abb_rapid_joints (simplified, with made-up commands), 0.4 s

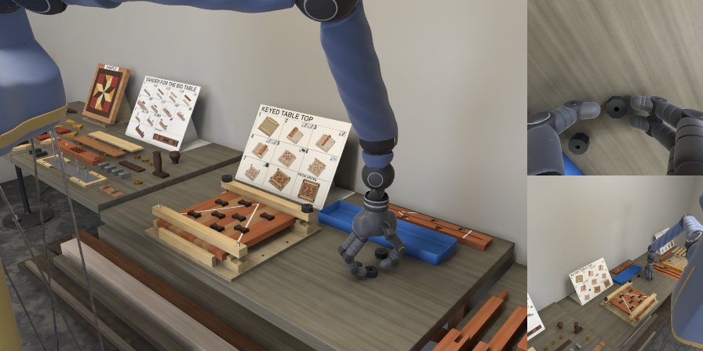R joints 47 90 -100 85 -37 3 -34, 348 -886 16, 0 -1 -100, -51 86 -1, 43, tips 0 -34 159, 15 32 160, -15 32 160. Torso joints 899. Base. Camera -776 -992 724, 88 31 -37, 32 -95 -2
MoveAbsJ [47.5,90.0,-100.1,84.9,-37.4,3.3,-33.6], v10, fine, tool0;
g_MoveTo 42.8;
Set_thumb [0.0,-33.5,158.7];
Set_index [15.2,31.8,160.2];
Set_middle [-15.2,31.6,159.8];
Set_torso [898.6];
Set_base [0.0,0.0,0.0];

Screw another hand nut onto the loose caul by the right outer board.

MoveAbsJ [46.9,89.3,-100.4,84.3,-36.4,3.2,-33.3], v30, fine, tool0;
g_MoveTo 26.1;
Set_thumb [0.0,-24.7,156.8];
Set_index [15.2,25.0,158.3];
Set_middle [-15.2,25.8,158.8];
Set_base [0.0,-0.1,0.0];
